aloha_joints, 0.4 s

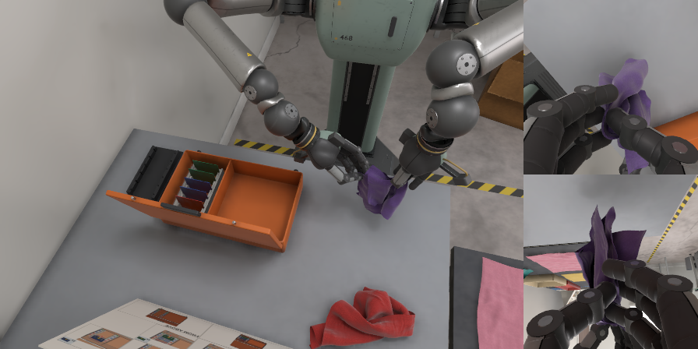R joints 117 34 -120 105 -17 28 0, 545 47 179, 1 77 -63, -100 1 0, 0, tips 0 -4 143, 23 2 144, 0 12 148, -23 0 144. L joints 133 22 -125 89 -72 46 -63, 554 146 208, -8 -9 -99, 82 -57 -1, 0, tips 0 5 142, 23 -3 144, 0 -12 147, -23 -4 144. Torso joints 590. Base. Camera 1040 26 896, -51 -23 -83, -29 95 -9
[2.317, 0.392, -2.182, 1.550, -1.256, 0.798, -1.102, 0.00, 0.000, 0.005, 0.142, 0.023, -0.003, 0.144, 0.000, -0.012, 0.147, -0.023, -0.004, 0.144, 2.043, 0.602, -2.090, 1.828, -0.296, 0.484, 0.006, 0.00, 0.000, -0.004, 0.143, 0.023, 0.002, 0.144, 0.000, 0.012, 0.148, -0.023, 0.000, 0.144, 0.590, 0.000, 0.000, 0.000]

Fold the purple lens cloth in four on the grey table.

[2.308, 0.443, -2.145, 1.609, -1.251, 0.732, -0.854, 0.00, 0.000, 0.000, 0.140, 0.023, -0.004, 0.144, 0.000, -0.004, 0.144, -0.023, -0.004, 0.144, 2.087, 0.576, -2.089, 1.814, -0.345, 0.512, 0.030, 0.00, 0.000, 0.005, 0.139, 0.023, 0.001, 0.144, 0.000, 0.001, 0.144, -0.023, 0.001, 0.144, 0.589, 0.000, 0.000, 0.000]
